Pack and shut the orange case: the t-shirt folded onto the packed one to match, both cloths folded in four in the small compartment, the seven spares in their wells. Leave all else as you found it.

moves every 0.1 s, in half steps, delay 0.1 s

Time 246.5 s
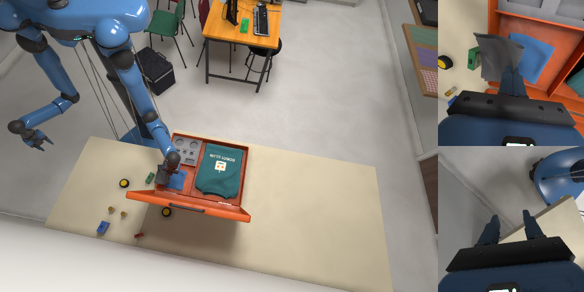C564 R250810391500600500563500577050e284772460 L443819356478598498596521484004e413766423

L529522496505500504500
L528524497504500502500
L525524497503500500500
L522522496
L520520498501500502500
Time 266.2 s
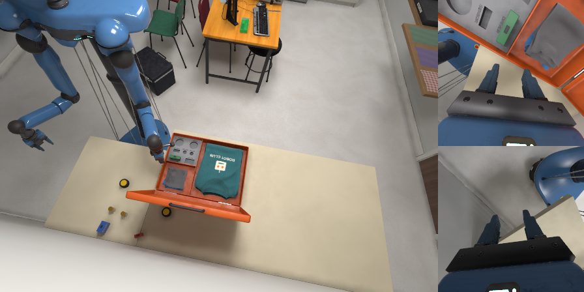C564 R250810391500600500563500577050e284772460 L424813378500600500526500403055e395772450

L446494470501468502505
L444496467501466502500
L443498465500466500500
L441502466498466501500
L441504466498464501504
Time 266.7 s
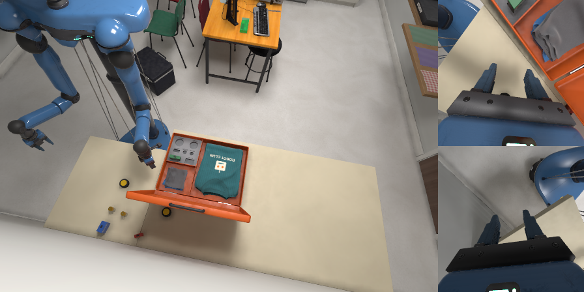C564 R250810391500600500563500577050e284772460 L409812369500600501554500416060e396772445

L440506465500464500500
L440510465500466500500
L441514466498466501500
L445516468500466503503
L448516469500468503500
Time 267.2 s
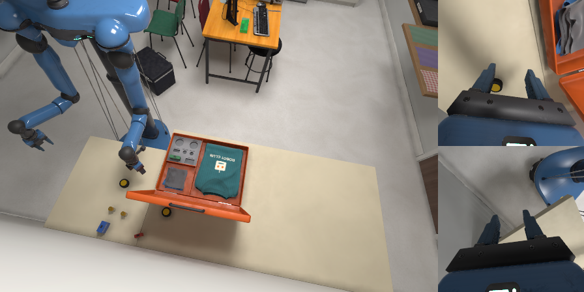C564 R250810391500600500563500577050e284772460 L392815359500600500579500439067e394771437

L449516470498472501500
L453518472500474500500
L457520475500476500503
L460518475498478501500
L462518478498480501500
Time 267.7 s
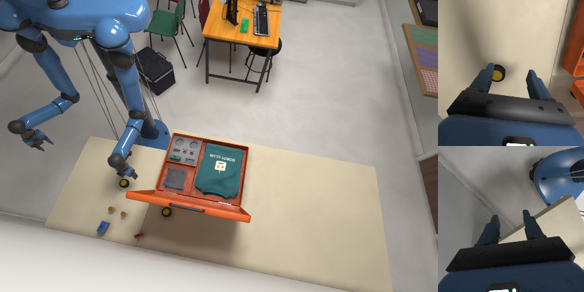C564 R250810391500600500563500577050e284772460 L379820351500600500592500461070e391770429

L466516480500482500500
L471514484500482500500
L474514484498484501500
L475514486498486501503
L477512485500488500500
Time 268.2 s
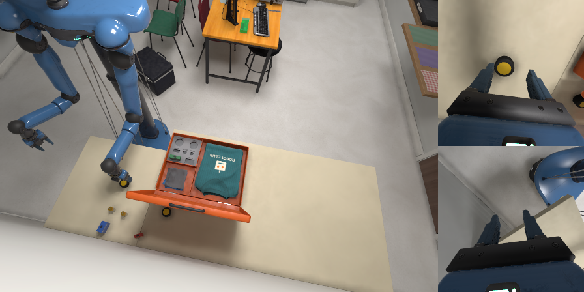C564 R250810391500600500563500577050e284772460 L370825346500600500597500478070e388768424

L482510489500490500500
L490506493
L496502498500498500503
hold
L501498502
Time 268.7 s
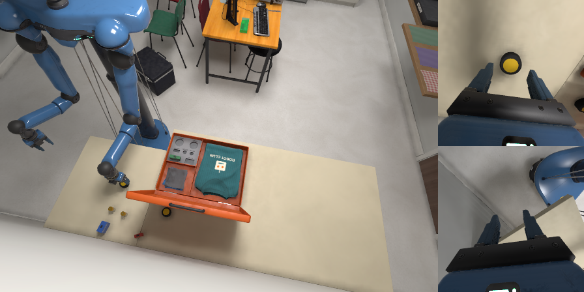C564 R250810391500600500563500577050e284772460 L367827344500600500599500484073e387767421

hold
hold
hold
L500512500
L500524500
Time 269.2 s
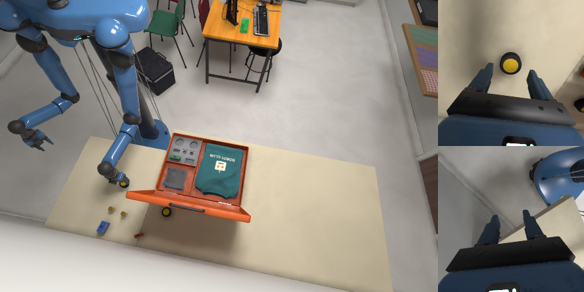C564 R250810391500600500563500577050e284772460 L367828344500600500599500484073e387767421

L500534500
L500540500500500503500
L500538500
L502528499
L500514500
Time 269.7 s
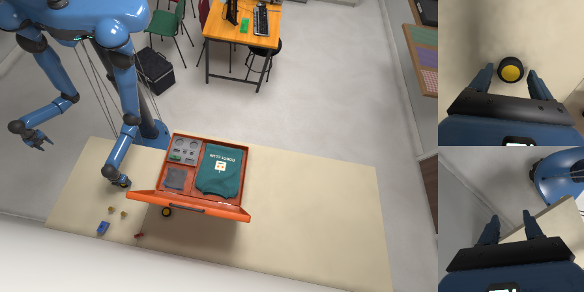C564 R250810391500600500563500577050e284772460 L367837344499600500599501484073e387767420

hold
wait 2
L500498500500500500460
L500500500500500500460
L500500500500500500460
L500500500500500500460
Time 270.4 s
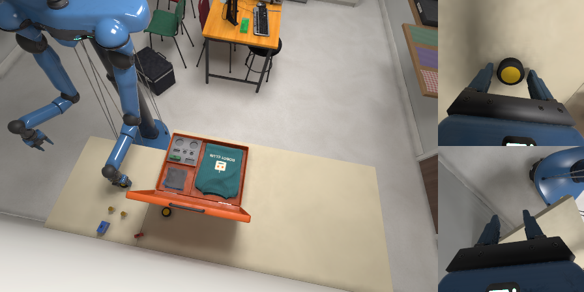C564 R250810391500600500563500577050e284772460 L367838344499600500599501484060e387767420

L500498500500500500460
L500498500500500500490
L500498500500500500490
L500500500500500500490
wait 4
L503486500
L504472502
